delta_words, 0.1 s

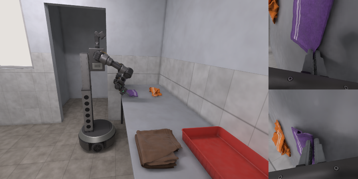R -53 616 1673, 75 64 16, -63 77 -14, 7. L -105 616 1921, 75 64 17, -63 77 -14, 4. Base. Camera 638, 1 30 95, 100 -4 0

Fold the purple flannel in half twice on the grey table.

R right 2 up 2 away 1 tipaway 0 open 10 L right 2 up 3 tipaway 0 open 13 B500500500
